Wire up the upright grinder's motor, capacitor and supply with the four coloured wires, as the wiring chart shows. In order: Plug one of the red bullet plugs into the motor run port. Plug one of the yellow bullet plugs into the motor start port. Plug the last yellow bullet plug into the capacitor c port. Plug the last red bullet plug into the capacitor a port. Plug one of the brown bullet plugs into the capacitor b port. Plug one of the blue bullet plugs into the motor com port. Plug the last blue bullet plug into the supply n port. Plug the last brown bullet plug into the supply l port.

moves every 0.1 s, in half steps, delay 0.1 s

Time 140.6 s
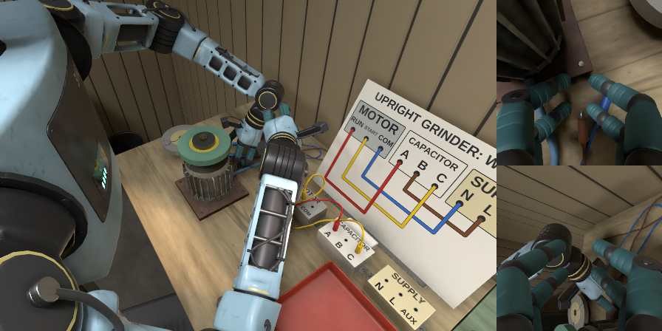C546 R521614392511531594540586467027t519478631i519521631m481522631r481479631e492614269 L489661411456589489475500597019t519518631i519483631m481483631r481517631e448575435

L515502503508492476500
L522504501509492474500
L523504499508492476500
L517506497506494482500
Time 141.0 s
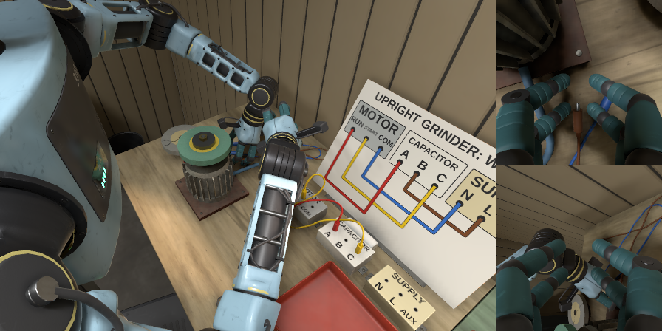C546 R521614392511531594540586467027t519478631i519521631m481522631r481479631e492614269 L492661412468594491471500596019t519518631i519483631m481483631r481517631e444574437

L507508497
L501508498502498494500
hold
Lm500498501r500501501
